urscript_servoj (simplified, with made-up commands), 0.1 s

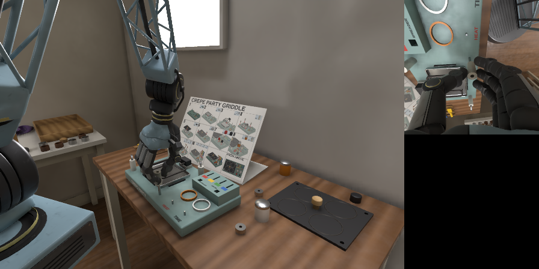R joints 83 28 72 138 -26 38 -138, 446 -92 124, 1 19 -98, -83 54 10, 16, tips 0 -20 175, 30 13 176, 0 19 178, -30 14 176. Torso joints 469. Base. Camera -105 -478 484, 87 36 -34, 38 -93 -3
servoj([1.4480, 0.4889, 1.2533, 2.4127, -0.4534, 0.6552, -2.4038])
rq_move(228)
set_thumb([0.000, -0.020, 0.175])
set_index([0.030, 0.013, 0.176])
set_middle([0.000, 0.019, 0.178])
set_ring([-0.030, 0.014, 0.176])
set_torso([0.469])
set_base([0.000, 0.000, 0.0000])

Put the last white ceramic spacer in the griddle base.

servoj([1.3796, 0.5131, 1.1742, 2.4260, -0.5049, 0.6062, -2.3682])
rq_move(253)
set_thumb([0.000, -0.014, 0.174])
set_index([0.030, 0.014, 0.176])
set_middle([0.000, 0.009, 0.175])
set_base([0.000, 0.000, -0.0003])
